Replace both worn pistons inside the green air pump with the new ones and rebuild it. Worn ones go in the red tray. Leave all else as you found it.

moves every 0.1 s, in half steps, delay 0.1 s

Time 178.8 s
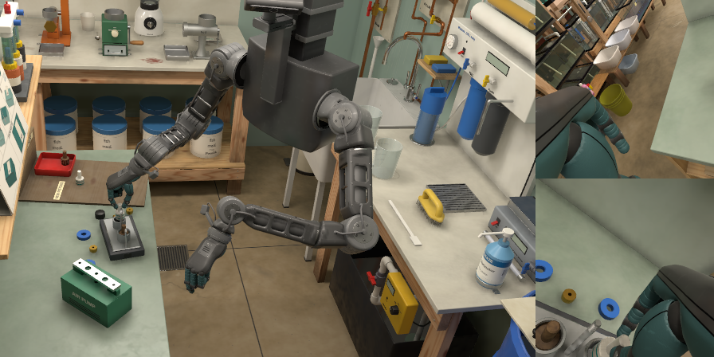C533 R413806659500600500403500477003t515533624i516558625m506545563r489543556e461774752 L486790559500600500554500584015t515475624i515431626m507457574r490460566e589756586

R498500500
R496500497
R496502497
R498506498
R498510500
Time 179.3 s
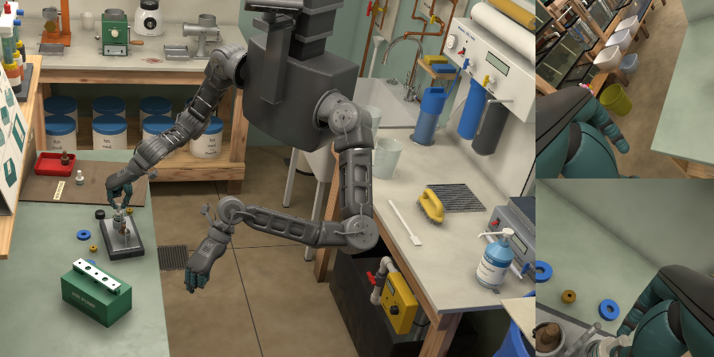C533 R413806658500600500403500477003t515533624i516558625m506545563r489543556e461774752 L486790559500600500554500584015t515475624i515431626m507457574r490460566e589756586

R500512500
R500510500
R500510500
R500510500
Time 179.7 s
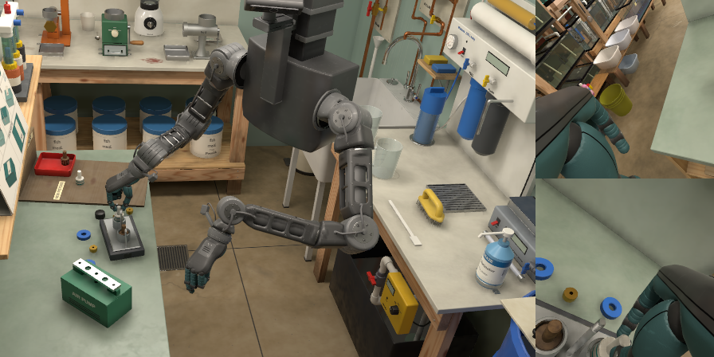C533 R412808658500600500403500477003t515533624i516558625m506545563r489543556e462774752 L486790559500600500554500584015t515475624i515431626m507457574r490460566e589756586

R500512500
R500512500
R500510500
R500510500
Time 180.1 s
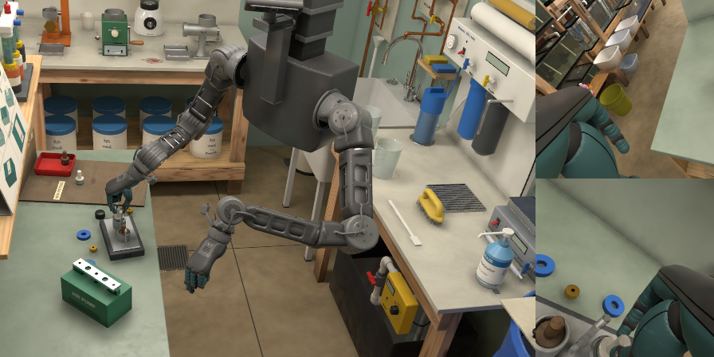C533 R412811658500600500403500477003t515533624i516558625m506545563r489543556e462774752 L486790559500600500554500584015t515475624i515431626m507457574r490460566e589756586

R500510500
R502510500
R502510500
R500512500
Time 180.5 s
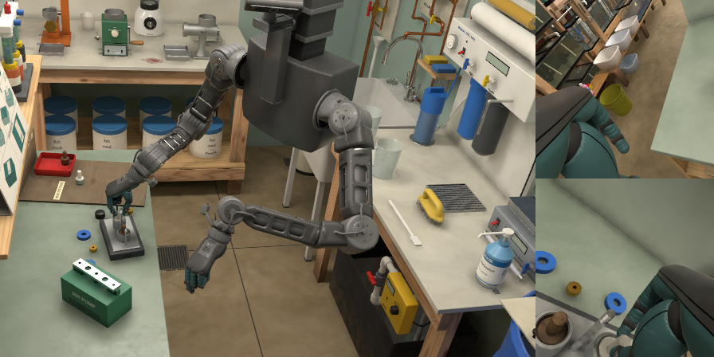C533 R413813658500600500403500477003t515533624i516558625m506545563r489543556e463775752 L486790559500600500554500584015t515475624i515431626m507457574r490460566e589756586

R500512500
R500508500
R500500500
hold
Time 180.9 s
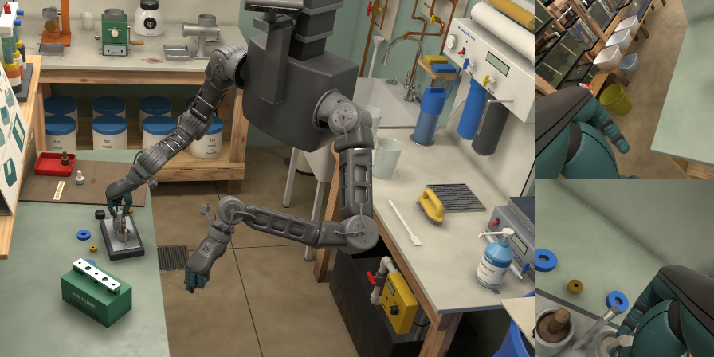C533 R412814658500600500403500477003t515533624i516557625m506545563r489543556e463775752 L486790559500600500554500584015t515475624i515431626m507457574r490460566e589756586

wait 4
Rt502507498i501493498
R500502500t501503499i501497499
Rt500499500i500501500
R500498500t500497500i500503500
R500474498500498498500t500496500i499505500
R501444494498494498500
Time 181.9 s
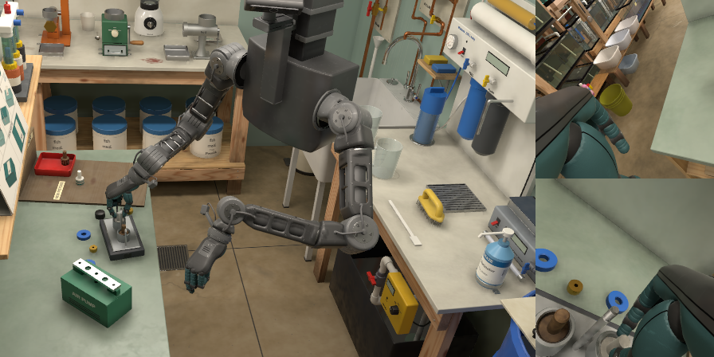C533 R413814658500600500403500477006t515531624i516560626m506545563r489543556e463775752 L486790559500600500554500584015t515475624i515431626m507457574r490460566e589756586

R507430477498470500500t500499500i499504500m500500501r500500501
R516434460500444500500m500498504r500499505
R520452451500428500500m500497505r501497506
R521472449500424498500m500499504r501498507
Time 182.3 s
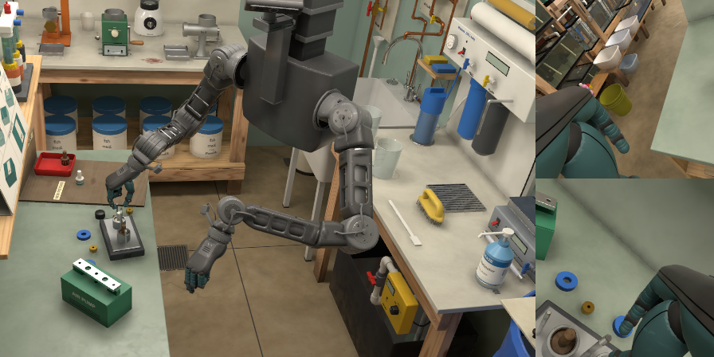C533 R415800652500600500413500450010t515529624i515564626m507544565r489542559e457772752 L486790559500600500554500584015t515475624i515431626m507457574r490460566e589756586

R522486452498428498500m500500503r500499505
R519492459498440500500m500500503r500500504
R511496476498464500500m500500502
Rm500500502
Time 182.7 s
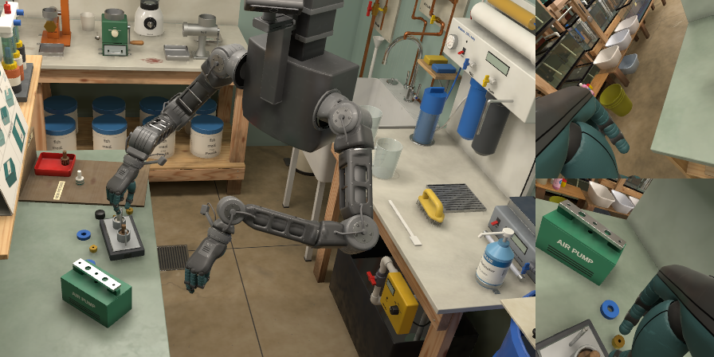C533 R419797643500600500446500416009t515529624i515565626m507543569r490540565e447767752 L486790559500600500554500584015t515475624i515431626m507457574r490460566e589756586

Rm500500502
Rm500500502
R500504500m500500502
R502522502500498500500m500500502
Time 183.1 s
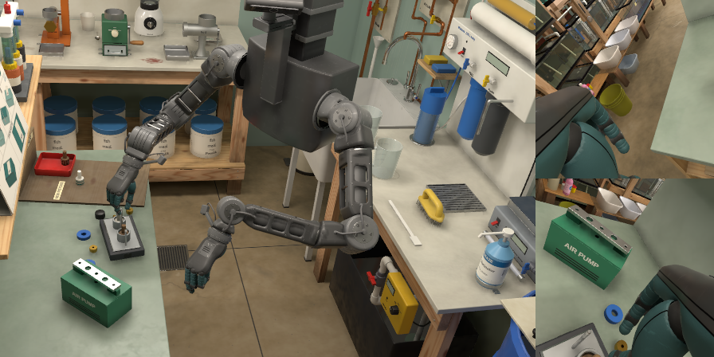C533 R420797642501600499448500415009t515529624i515565626m507543572r490540566e446766752 L486790559500600500554500584015t515475624i515431626m507457574r490460566e589756586

R503544505
R501560504m499501502
R502566500502500502500
R502560500
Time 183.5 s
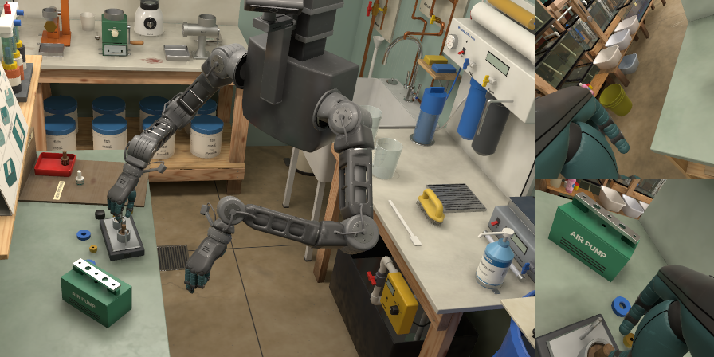C533 R420807643501600500449500414010t515529624i515565626m506543574r490540566e448767753 L486790559500600500554500584015t515475624i515431626m507457574r490460566e589756586

R502544500500500500500
R500524502
R500508500
hold
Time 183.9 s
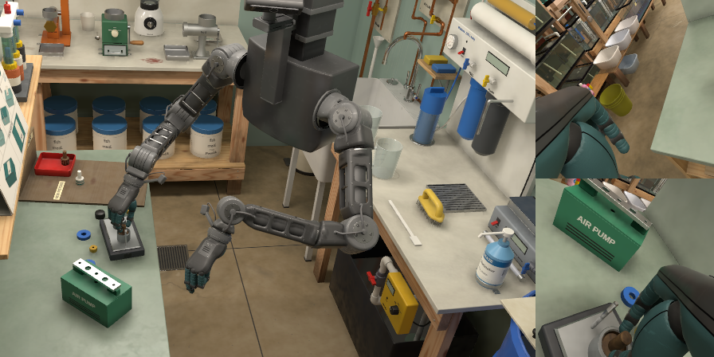C533 R420815643500600500449500414010t515529624i515565626m506543574r490540566e451768754 L486790559500600500554500584015t515475624i515431626m507457574r490460566e589756586

hold
Rt500504500i501494500
hold
Ri500494500
Rt500503500i500499499
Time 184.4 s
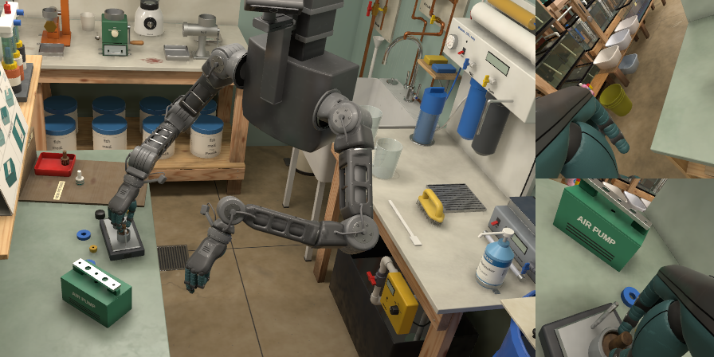C533 R420815643500600500449500414005t515532624i516561626m506543574r490540566e451769753 L486790559500600500554500584015t515475624i515431626m507457574r490460566e589756586

Rt500503500
Rt500503500
Rt500501499i500495499
Rt500504498i501491498m500500497r500500497
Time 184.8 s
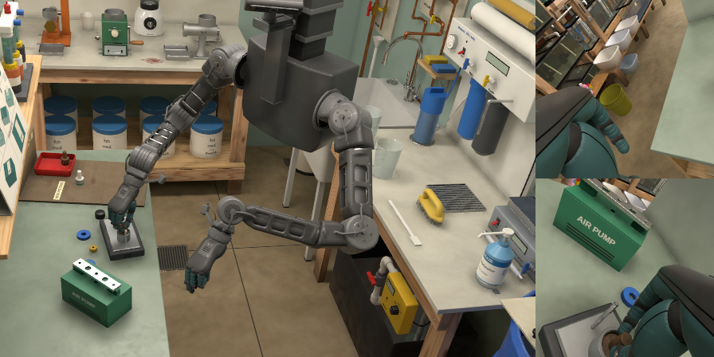C533 R420815643500600500449500414003t515534624i516561625m506544574r490540566e451769753 L486790559500600500554500584015t515475624i515431626m507457574r490460566e589756586

Rt500502499i501493499
R500498500t501504499m500500497r500500497
R500490502m500500497r500500497
R500464502m500500497
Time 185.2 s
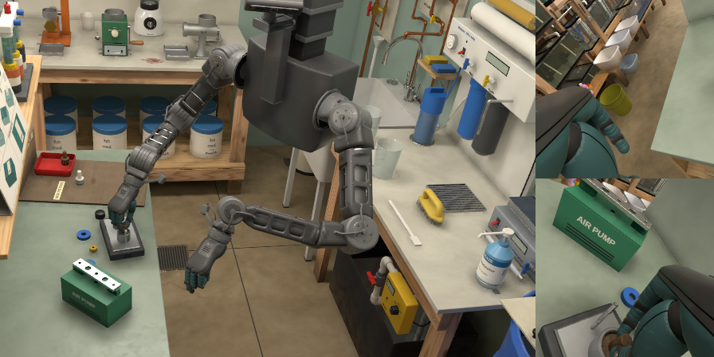C533 R420814643500600500449500414003t515533624i516559626m506544572r490540563e451769753 L486790559500600500554500584015t515475624i515431626m507457574r490460566e589756586

R500436500t500505499m500500497r500501498
R498422500m500500497r500501498
R496422499i501494498m500500497e472484498
R493418507t501507498i501493498r500501498
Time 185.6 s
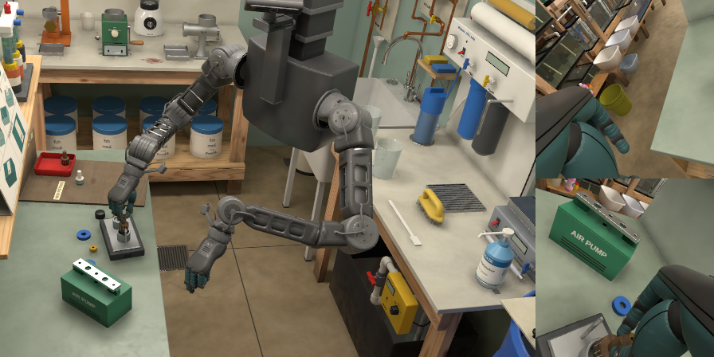C533 R420803643500600500449500414003t515534624i516559626m506544568r490541560e448767753 L486790559500600500554500584015t515475624i515431626m507457574r490460566e589756586

R484416517500502500500m500500497r500501498
R466444546500506500500t501509497i501492497r500501498
R447478571500508500500i501491497m500501498r500501498
R435498585500510500500m500501498
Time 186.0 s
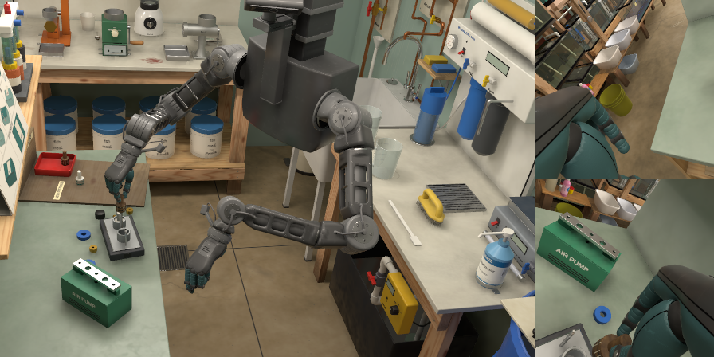C533 R416787648500600500447500415002t515534624i516559626m506544565r490542558e442762756 L486790558500600500554500584015t515475624i515431626m507457574r490460566e589756586

R433500586500510500500
R433500586502510500500
R434500584502510500500
R434504584500510500500
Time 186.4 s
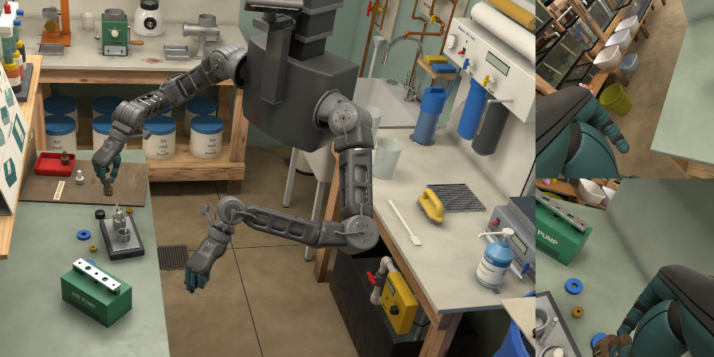C533 R402787666500600500441500419002t515534624i516559625m506545563r490543556e443753772 L486790559500600500554500584015t515475624i515431626m507457574r490460566e589756586

R434510584500510500500e526482542
R436518583500510500500
R436526581500510500500
R436532583502510500500
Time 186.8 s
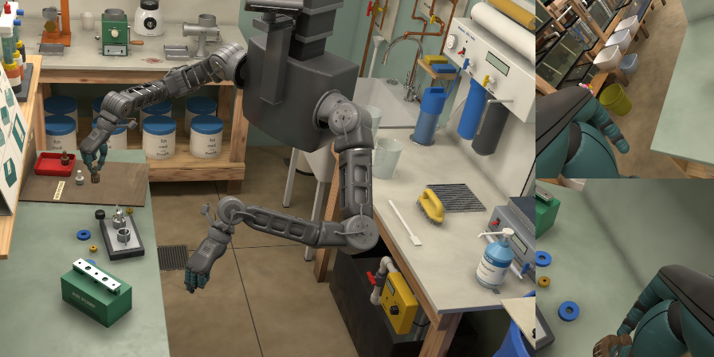C533 R387789684501600500435500424002t515534624i516559625m506545563r490543556e448748781 L486790559500600500554500584015t515475624i515431626m507457574r490460566e589756586

R438534583502510500500
R438532581500510502500
R436532581500510502500
R436532581502510500500
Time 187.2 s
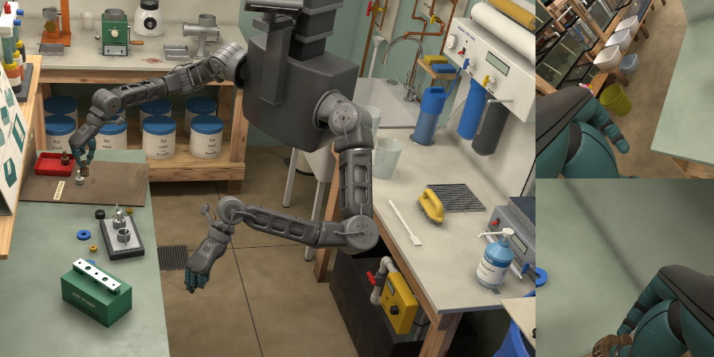C533 R373796702500600500430500429002t515534624i516559625m506545563r490543556e452747785 L486790559500600500554500584015t515475624i515431626m507457574r490460566e589756586

R436532581502510500500
R436530581500510500500
R438532581500510500500
R438532581502510502500
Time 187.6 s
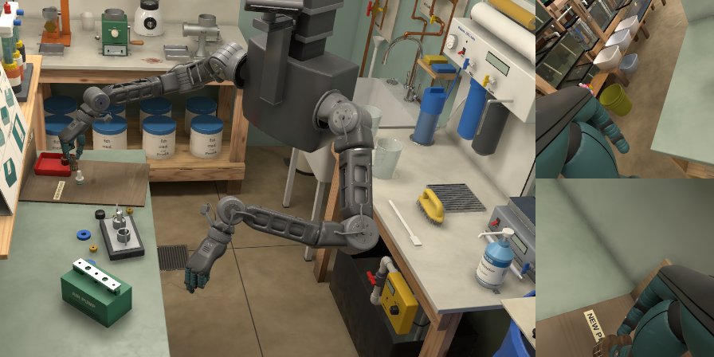C533 R359803719501600500425500434002t515534624i516559625m506545563r490543556e451746785 L486790559500600500554500584015t515475624i515431626m507457574r490460566e589756586

R439530579502510502500
R447524567500508500500
R461518551500506500500
R480510527
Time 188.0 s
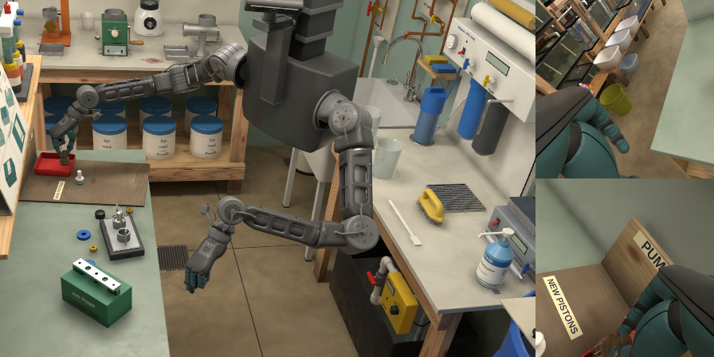C533 R346810735501600500420500439002t515534624i516559625m506545563r490543556e447746782 L486790559500600500554500584015t515475624i515431626m507457574r490460566e589756586

R494504509
hold
hold
R500520498
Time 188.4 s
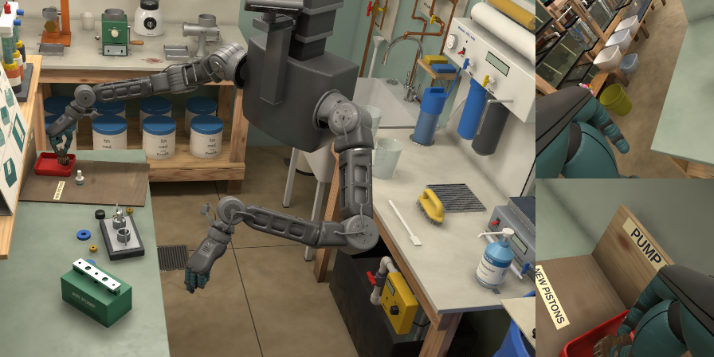C533 R344811739500600500420500440002t515534624i516559625m506545563r490543556e446746781 L486790559500600500554500584015t515475624i515431626m507457574r490460566e589756586

R500538498
R502542498
R500534500
R500524500
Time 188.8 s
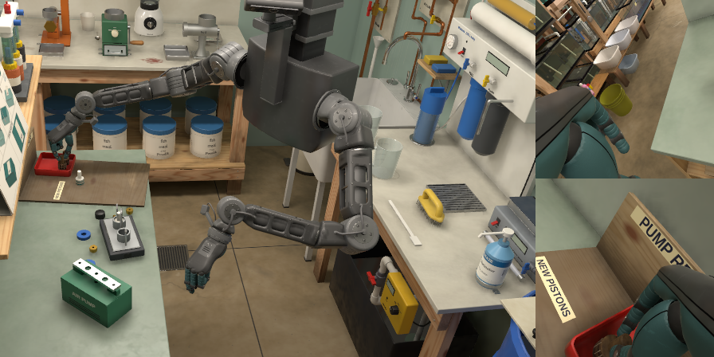C533 R344818738500600500420500440002t515534624i516559625m506545563r490543556e446748779 L486790559500600500554500584015t515475624i515431626m507457574r490460566e589756586

R500514500
R500506500
hold
hold
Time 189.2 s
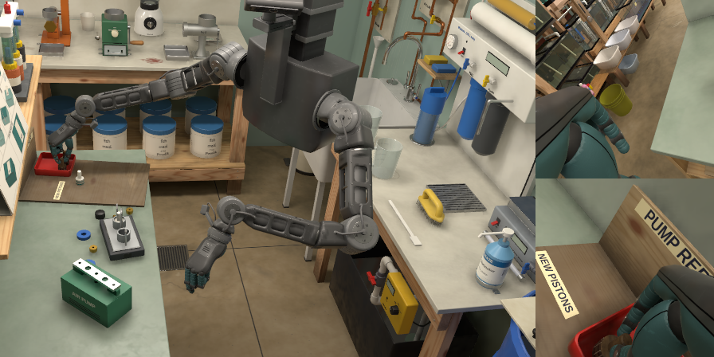C533 R344821738500600500420500441002t515535624i516559625m506545563r490543556e445750777 L486790559500600500554500584015t515475624i515431626m507457574r490460566e589756586

Rt500506499i501493498
R500502502t500502499i500497499
Rt500499500i500501500
R502504500t500497500i500503500
Rt500496500i499504500
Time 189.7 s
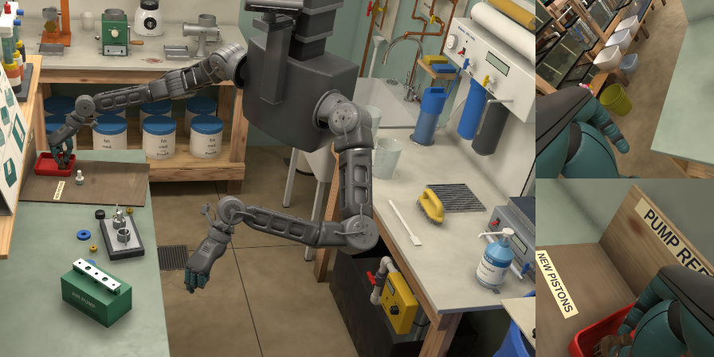C533 R344821739500600500420500441004t515534624i516559626m506545563r490543556e445750777 L486790559500600500554500584015t515475624i515431626m507457574r490460566e589756586

hold
Rt500499500i499503500m500500502r500499502
Rt500499501i500502500m500498504r500499505
Rm500499508r500498506
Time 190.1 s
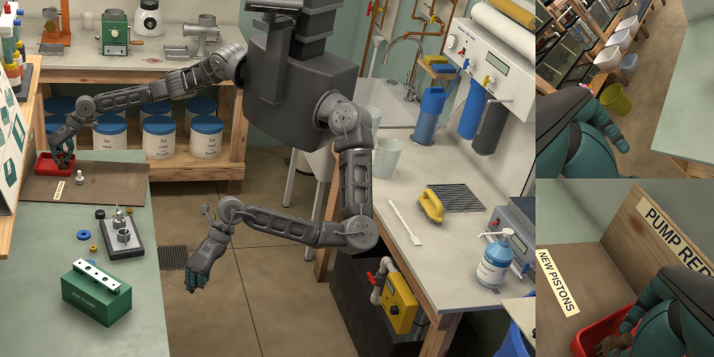C533 R344821739500600500420500441009t515530624i515563626m506545563r490543556e446750777 L486790559500600500554500584015t515475624i515431626m507457574r490460566e589756586

Rm500500505r500498506
R500494500m500500503r500499505
R500472498m500500502
R506450493t500499500m500500502
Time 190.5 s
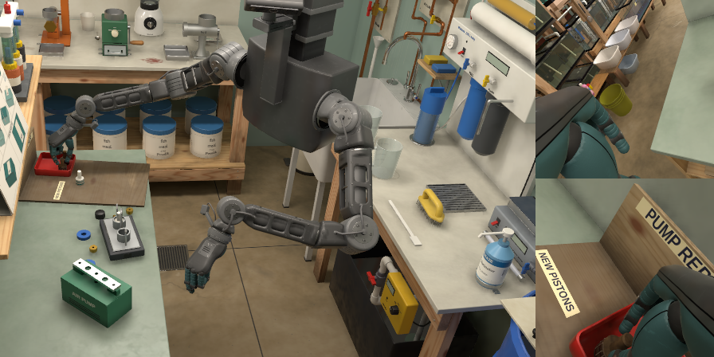C533 R344821738500600500420500441010t515529625i515565626m506544570r490540564e446750778 L486790559500600500554500584015t515475624i515431626m507457574r490460566e589756586

R528452475500496500500m500500502e518480530
R554472454500492500500m500500502e530488531
R573488442500490500500m500500502
R576496438500490500500m500500502
